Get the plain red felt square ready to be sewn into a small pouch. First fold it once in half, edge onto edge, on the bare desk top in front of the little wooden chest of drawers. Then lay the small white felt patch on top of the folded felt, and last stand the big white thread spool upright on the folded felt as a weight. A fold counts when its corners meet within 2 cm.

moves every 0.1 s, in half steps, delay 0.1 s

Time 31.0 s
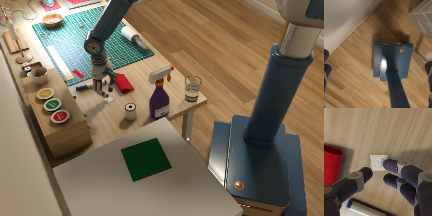C546 R441704470505600498438502422014t500484646i512515647m488515647e492585480 L654595339500600501403500523126t500575645i512426647m488426647e673507419

hold
hold
hold
R501500503500500504500
R501510503503500508500
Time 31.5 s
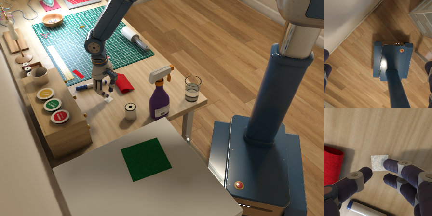C546 R441705470505600498438501422015t500484646i512516647m488515647e492585480 L654595339500600500403500523126t500575645i512426647m488426647e673507419

R501516503503500508500
R502518501502500505500
R501516503
R501512503501500503500
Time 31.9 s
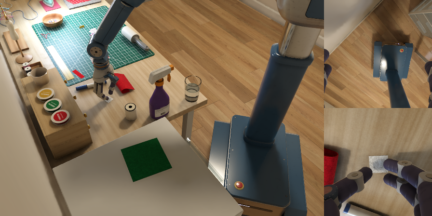C546 R440709470500600500438500422015t500484646i512516647m488515647e492589474 L654595339500600500403500523126t500575645i512426647m488426647e673507419

R503506503
hold
hold
hold
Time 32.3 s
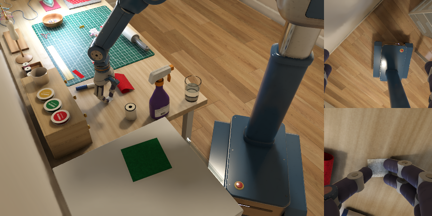C546 R440711470499600500438500421015t500484646i512516647m488515647e493590472 L654595339500600500403500523126t500575645i512426647m488426647e673507419

hold
hold
R501494503
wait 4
R501498503
hold
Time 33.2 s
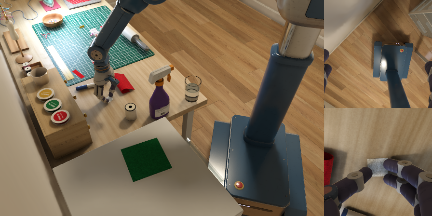C546 R440711470499600500438500422015t500484646i512516647m488515647e493591472 L654595339500600500403500523126t500575645i512426647m488426647e673507419

R503500503
R503500503
R503500503
R503500503
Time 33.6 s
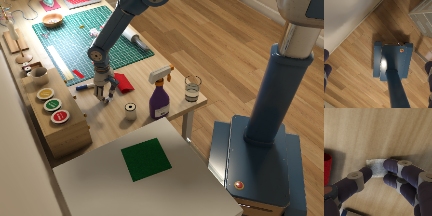C546 R440712470499600500438500422014t500484646i512515646m488515647e493592471 L655595339500600500403500523126t500575645i512426647m488426647e673507419

Rm500501500
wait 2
Rt500505500i500496500m500496500
hold
Rt500505500i500496500m500495500
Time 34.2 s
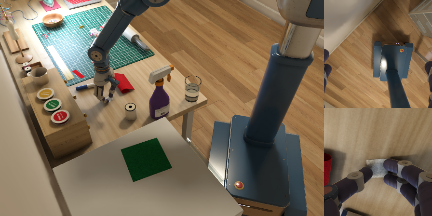C546 R440712470499600500438500422014t500484646i512515646m488515646e493592471 L655595339500600500403500523126t500575645i512426647m488426647e673507419

Rt500505500i500496500m500495500
Rt500505500i500496500m500495500
Rt500505499i500496500m500495500
Rt500506499i500496500m500495500
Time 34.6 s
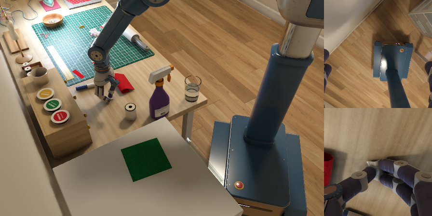C546 R440712470499600500438500422002t500490646i512509646m488508646e493592471 L655595339500600500403500523126t500575645i512426647m488426647e673507419

R501498503t500505500i500496500m500495500
R501498503t500504500i500496500m500495500
Rt500505500i500496501m500495500
Rt500502499i500495500m500495499
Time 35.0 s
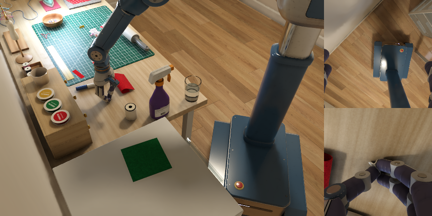C546 R440712470499600500438500422000t500493646i512506647m488505647e493592471 L655595339500600500403500523126t500575645i512426647m488426647e673507419

Ri500494500m500498499
Rt500508497i500495498m500494498
Rt500513495i500493496m500490496
Rt500517492i500490494m500487494
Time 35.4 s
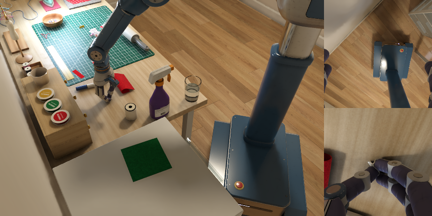C546 R440712470499600500438500422000t500493646i512505647m488504648e493592471 L655595339500600501403500523126t500575645i512426647m488426647e673507419

R503498503
hold
hold
hold
R503484503
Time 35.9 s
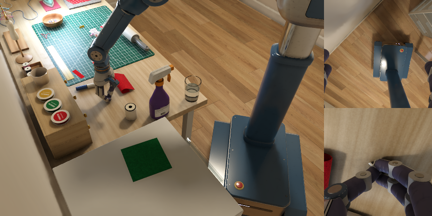C546 R440712470499600500438500422000t500494646i512504647m488503647e493591472 L655595339500600500403500523126t500575645i512426647m488426647e673507419

R502470505
R500458504498500495500
R502452505496500489500
R504454506496500489500
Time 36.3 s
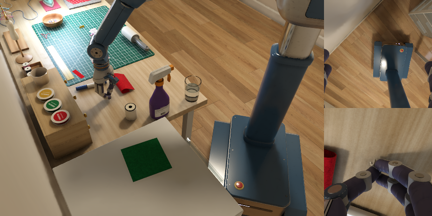C546 R440706470502600499438501421000t500494646i512504647m488503647e492586478 L654595339500600501403500523126t500575645i512426647m488426647e673507419

R505464504496500489500
R505476504
R505488502499500497500
R505492502
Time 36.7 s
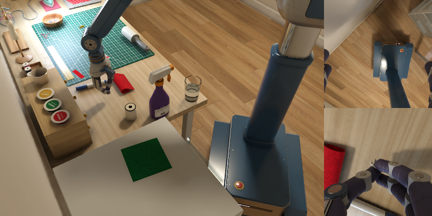C546 R440701470508600497438503421000t500494646i512504647m488503647e492585481 L654595339500600500403500523126t500575645i512426647m488426647e673507419

hold
hold
R508492517499504497500
R512492532496510494500
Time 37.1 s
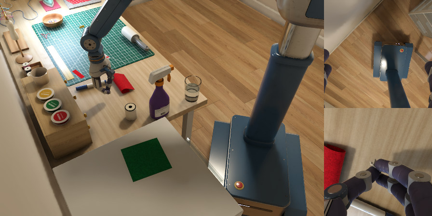C546 R440701470509600497438503422000t500494646i512504647m488503647e492585481 L654595339500600501403500523126t500575645i512426647m488426647e673507419

R515494550493516490500
R517494565492520490500
R521496575492524490500
R521496580492526490500
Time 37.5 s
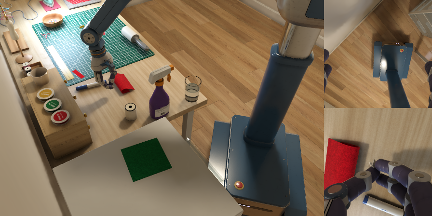C546 R442701480514599492430504428000t500494646i512504647m488503647e492587484 L654595339500600501403500523126t500575645i512426647m488426647e673507419

R520496582493526490500
R520496577498526495500
R517500565500522496500
R513504554501518498500
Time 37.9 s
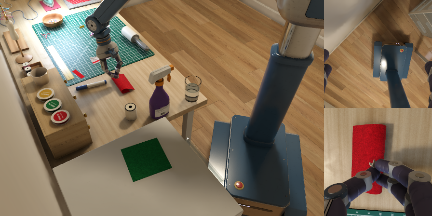C546 R447701498518597484417506445000t500494646i512504647m488503647e493590490 L654595339500600501403500523126t500575645i512426647m488426647e673507419

R510514535504510502500
R505520518505506504500
R501524507506502505500
R500522504506500505500
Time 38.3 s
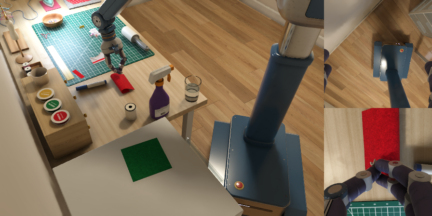C546 R449703503516597484413506451000t500494646i512504647m488503647e493591490 L654595339500600500403500523126t500575645i512426647m488426647e673507419

R499514502505500504500
hold
hold
hold
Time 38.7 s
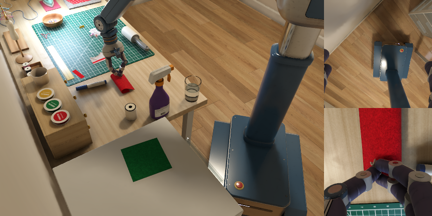C546 R449705503513598488413505451000t500494646i512504647m488503647e493591490 L654595339500600500403500523126t500575645i512426647m488426647e673507419

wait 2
R498502504
Rt500512494i500492496m500491495
Rt500502497i500500498m500500498
Rt500491499i500510500m500511499
Rt500487500i500513501m500515500
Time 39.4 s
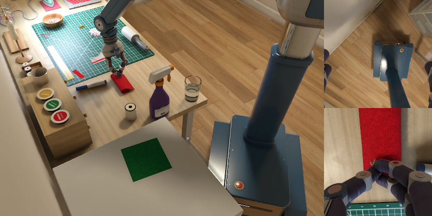C546 R449705504513598488413505451000t500494645i512505646m488504646e493591490 L654595339500600500403500523126t500575645i512426647m488426647e673507419

Rt500486501i500513501m500515500
Rt500493500i500507500m500508500
Rt500498500
hold
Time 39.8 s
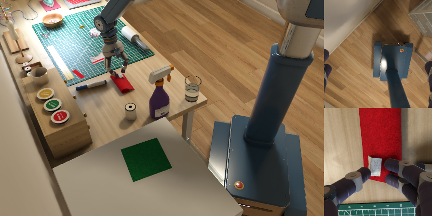C546 R449705503513598488413505451020t500480646i512518647m488518646e493591490 L654595339500600501403500523126t500575645i512426647m488426647e673507419

R498496505496500498500m500499500
R498488505493500492500
R498480504490500489500
R498474504488500488500
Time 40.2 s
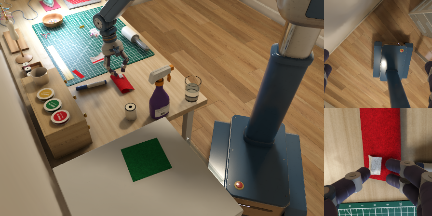C546 R449704504515598485413506451020t500481645i512518646m488518646e493593489 L654595339500600500403500523126t500575645i512426647m488426647e673507419

R498472505490500489500
R500478504493500492500
R500486504495500496500
R498494504
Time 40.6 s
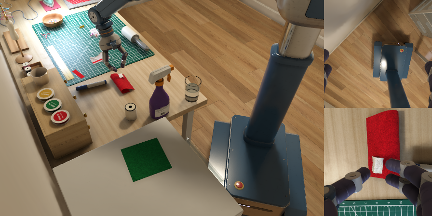C546 R449697504523595478414509451020t500481645i512518646m488518646e493595490 L654595339500600500403500523126t500575645i512426647m488426647e673507419

hold
hold
hold
hold
R497502497490492502500t500494500i500506500m500507500
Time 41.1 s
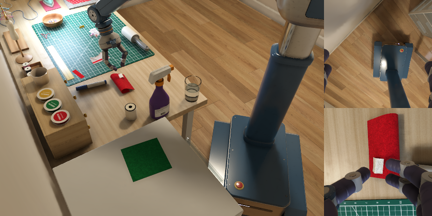C546 R449697504523595478414509450020t500481645i512518646m488518646e493594490 L654595339500600501403500523126t500575645i512426647m488426647e673507419

R498502486481484507500t500482500i500518500m500519500
R500502480478480510500t500476500i500524500m500524500
R500500476478478510500
R499498478491478505500
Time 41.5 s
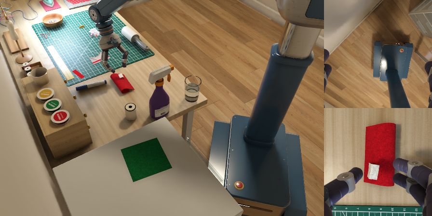C546 R449696500521593470419500442050t500466646i512533647m488533647e494595490 L654595339500600500403500523126t500575645i512426647m488426647e673507419

R499498478505480498500i500504500m500504500
R499496478520484494500
R498498479530484492500
R496496479532484492500
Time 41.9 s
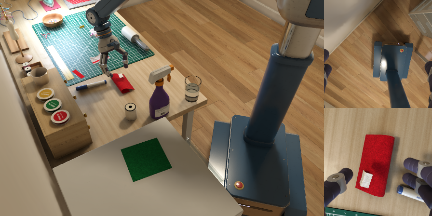C546 R449696494527594479429504430070t500456645i512543647m488542646e493590490 L654595339500600500403500523126t500575645i512426647m488426647e673507419

R500496480532484492500
R502494477526482492500
R505492474515478491500
R509492471498472495500
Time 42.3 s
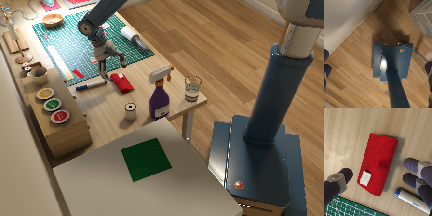C546 R449695489533594502439523424070t500456645i512543647m488543646e492591482 L654595339500600500403500523126t500575645i512426647m488426647e673507419

R510492467486470496500
R511490466480468495500
R511490466480468495500
R509490465482468496500
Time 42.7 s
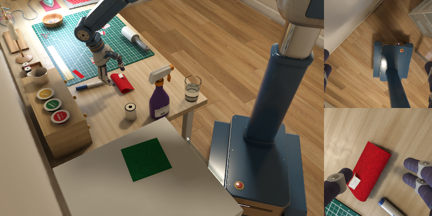C546 R450694482536593501460516410070t500456645i512543647m488543646e492590480 L654595339500600500403500523126t500575645i512426647m488426647e673507419

R512492464485466495500
R515492463490464493500
R515490463496464494500
R517490462498464495500
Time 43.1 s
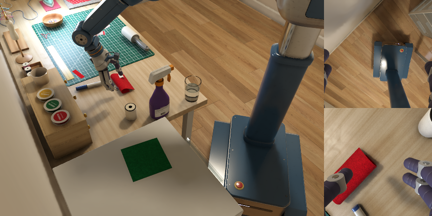C546 R452694473540591502485509402070t500456645i512543647m488543646e492590474 L654595339500600500403500523126t500575645i512426647m488426647e673507419

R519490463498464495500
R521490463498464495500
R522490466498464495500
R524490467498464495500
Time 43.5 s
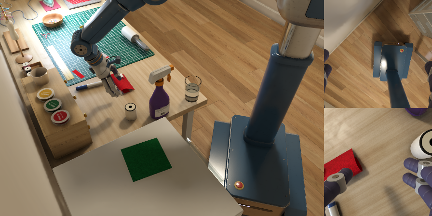C546 R454693466542590511509508401070t500456645i512543647m488543646e493590469 L654595339500600500403500523126t500575645i512426647m488426647e673507419

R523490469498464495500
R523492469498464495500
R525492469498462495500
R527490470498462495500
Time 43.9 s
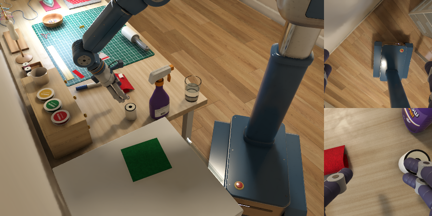C546 R458693458542589521536505407070t500456645i512543647m488543646e494588463 L654595339500600500403500523126t500575645i512426647m488426647e673507419

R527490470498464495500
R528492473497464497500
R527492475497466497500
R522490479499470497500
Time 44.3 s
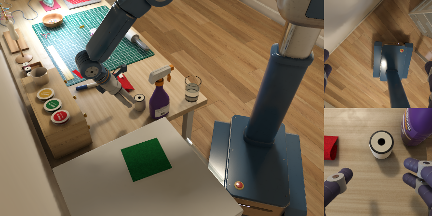C546 R462693450537587531562501421070t500456645i512543647m488543646e495584457 L654595339500600500403500523126t500575645i512426647m488426647e673507419

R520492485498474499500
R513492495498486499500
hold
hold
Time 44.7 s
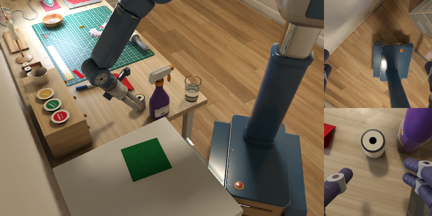C546 R466693445533587536575499434070t500456645i512543647m488543646e496581453 L654595339500600501403500523126t500575645i512426647m488426647e673507419

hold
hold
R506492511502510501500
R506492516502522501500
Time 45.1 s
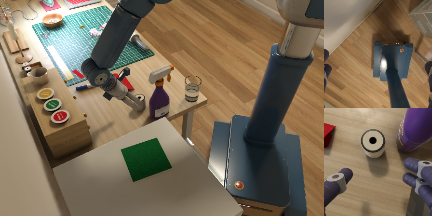C546 R466693445533587536575499434070t500456645i512543647m488543646e496581453 L654595339500600500403500523126t500575645i512426647m488426647e673507419

R507494519501530503500
R508494521501532503500
R510492522501534503500
R510492522502534501500
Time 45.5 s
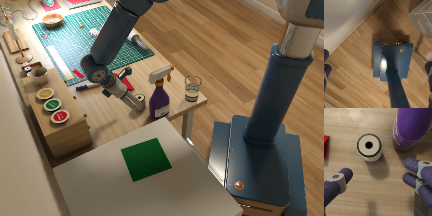C546 R467693448539587528559500419070t500456645i512543647m488543646e495581458 L654595339500600501403500523126t500575645i512426647m488426647e673507419

R512492523502534501500
R513492525502534501500
R513492525500534500500
R514494528500536500500
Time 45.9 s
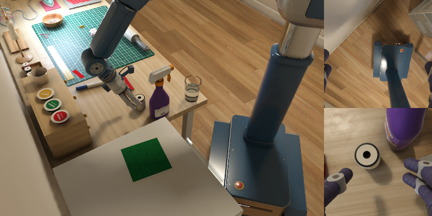C546 R469693450545587520540501408070t500456645i512543647m488543646e493581463 L654595339500600501403500523126t500575645i512426647m488426647e673507419

R516492533500534500500
R517490534501532498500
R516490532503528497500
R516492527503522497500
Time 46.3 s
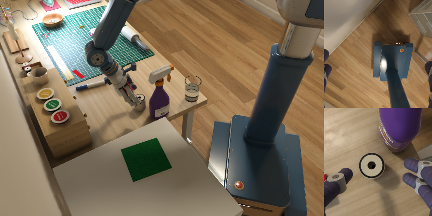C546 R471693455549587508515500401070t500456645i512543647m488543646e492580474 L654595339500600501403500523126t500575645i512426647m488426647e673507419

R512490517501512498500
R508488510
hold
hold
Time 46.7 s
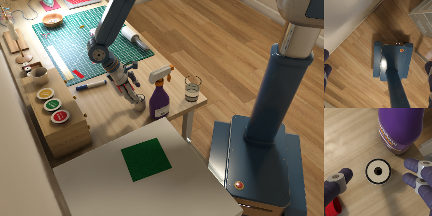C546 R473694458551586504505501400070t500456645i512543647m488543646e491580479 L654595339500600501403500523126t500575645i512426647m488426647e673507419

R507502508498500504500
R507516510498500505500
R507524510498500505500
R504528506
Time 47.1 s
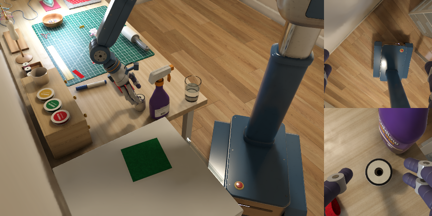C546 R473696458549587503505500400070t500456645i512543647m488543646e491581478 L654595339500600500403500523126t500575645i512426647m488426647e673507419

R503528503501500503500
R504522502
R503510503
hold
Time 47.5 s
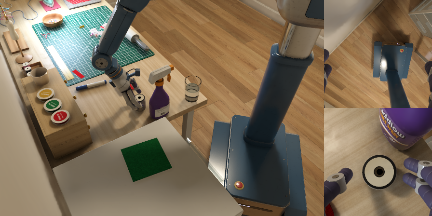C546 R473703458548588503505501400070t500456645i512543647m488543646e493586469 L654595339500600500403500523126t500575645i512426647m488426647e673507419

hold
Rt500505500i500495500m500495500
hold
Rt500505500i500495500m500495500
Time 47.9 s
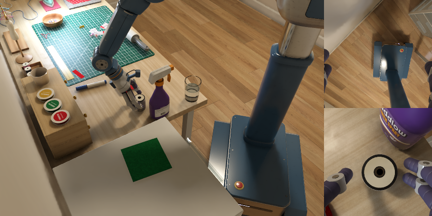C546 R473704458548588503505500400068t500457645i512542647m488542646e493587468 L654595339500600500403500523126t500575645i512426647m488426647e673507419

Rt500505500i500495500m500495500
Rt500505500i500495500m500495500
Rt500505500i500495500m500495500
Rt500505500i500495500m500495500
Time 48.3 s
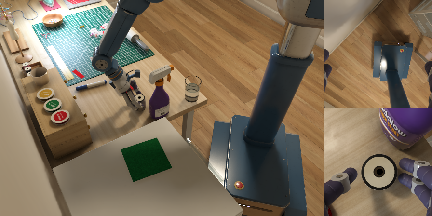C546 R473704458548588503505500400054t500464646i512535647m488535646e493587468 L654595339500600501403500523126t500575645i512426647m488426647e673507419

Rt500505500i500495500m500495500
Rt500505500i500495500m500495500
Rt500505500i500495500m500495500
Rt500505500i500495500m500495500
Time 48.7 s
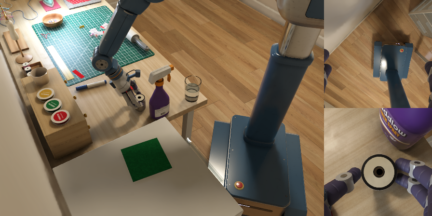C546 R473704458548588503505500400042t500470646i512530647m488529647e493587468 L654595339500600501403500523126t500575645i512426647m488426647e673507419

Rt500501500i500499500m500499500
Rt500505498i500496499m500497499
Rt500510497i500493498m500494498
Rt500512497i500491498m500492498
Rm500492498
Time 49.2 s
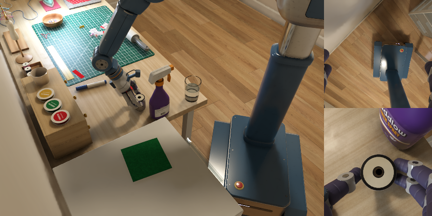C546 R473704458548588503505500400040t500472645i512529647m488528646e493587468 L654595339500600500403500523126t500575645i512426647m488426647e673507419

Ri500491498m500491498
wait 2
R501478507
R499462513500496500500
R495456522500490500500
R490456531500482500500
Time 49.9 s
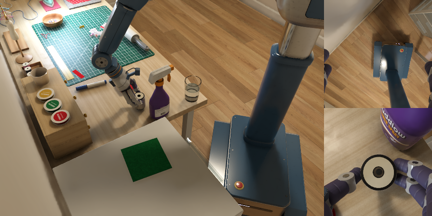C546 R473700459548588504507500400040t500472645i512529647m488528646e492583474 L654595339500600501403500523126t500575645i512426647m488426647e673507419

R482466540500474500500
R478478545500470500500
R477486547502466501500
R479488547502464501500
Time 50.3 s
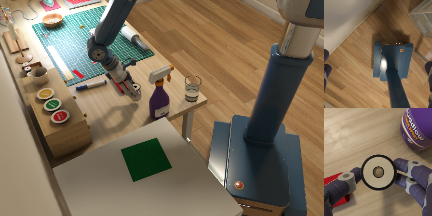C546 R469696466547588511524500403040t500472645i512529647m488528646e491582478 L654595340500600500403500523126t500575645i512426647m488426647e673507419

R480488548500464500500
R486490546500466500500
R486490546501466503500
R488492547502466501500
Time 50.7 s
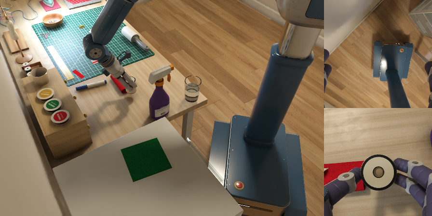C546 R463696476542588523549500413040t500472645i512528647m488528646e492583477 L654595339500600501403500523126t500575645i512426647m488426647e673507419

R488492547500464500500
R488492547501464498500
R489492550503466499500
R489492548503466499500
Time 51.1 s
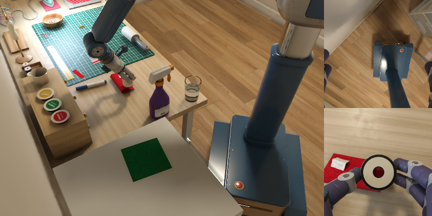C546 R459696487534587535572499431040t500472645i512528647m488528646e491584480 L654595339500600501403500523126t500575645i512426647m488426647e673507419

R493492541501472498500
R496492533501478498500
R502492521500488500500
hold
